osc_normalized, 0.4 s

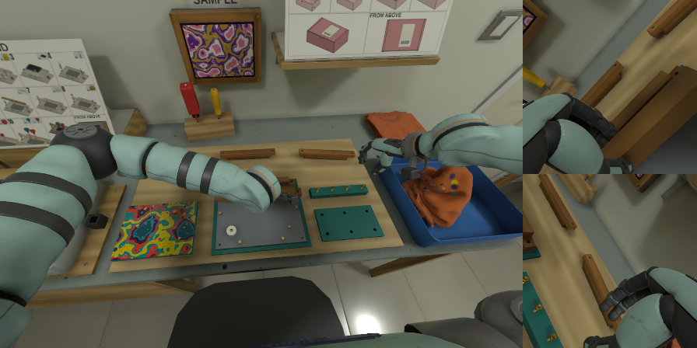R 422 -329 169, 0 0 -100, 94 34 0, 29, tips 13 19 104, 18 60 106, 4 60 105. L 410 -31 92, 1 -1 -100, -100 -1 -1, 17, tips 12 -23 105, 18 -52 106, 4 -53 105. Base. Camera 125 -9 579, 58 -5 -81, -8 -100 1

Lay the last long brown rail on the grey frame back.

[0.000, 0.000, 0.000, 0.000, 0.000, 0.000, 0.28, 0.000, 0.000, 0.000, 0.000, 0.000, 0.000, 0.000, 0.000, 0.000, -0.480, 0.018, -0.055, 0.000, 0.000, 0.000, 0.95, 0.000, 0.000, 0.000, 0.000, 0.000, 0.000, 0.000, 0.000, 0.000, 0.000, 0.000, 0.000]
